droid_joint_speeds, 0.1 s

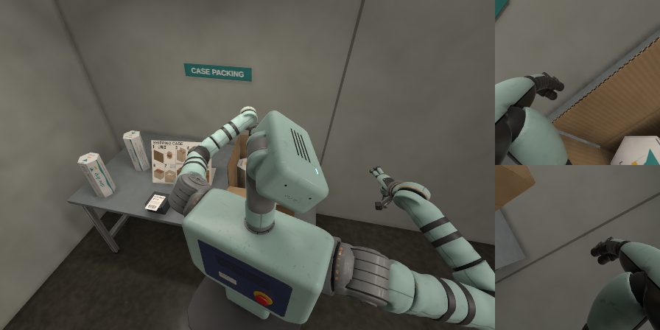R joints 23 74 -15 127 69 -61 37, 466 -276 526, 43 0 -91, 79 50 37, 81, tips 13 -31 89, 18 110 90, 4 111 91. L joints 56 46 -29 76 67 -105 82, 614 336 483, 0 0 -100, -89 -46 0, 81, tips 13 31 89, 18 -110 90, 3 -110 91. Torso joints 448. Base. Camera -304 -129 1157, 68 36 -64, 47 -88 0

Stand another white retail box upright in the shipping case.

[0.13, -0.07, -0.10, -0.02, -0.02, -0.11, 0.06, 0.00, 0.000, 0.000, 0.000, 0.000, 0.000, 0.000, 0.000, 0.000, 0.000, 0.00, 0.00, 0.00, -0.11, -0.03, 0.11, -0.11, 0.00, 0.000, 0.000, 0.000, 0.000, 0.000, 0.000, 0.000, 0.000, 0.000, 0.000, 0.041, 0.081, 0.12]
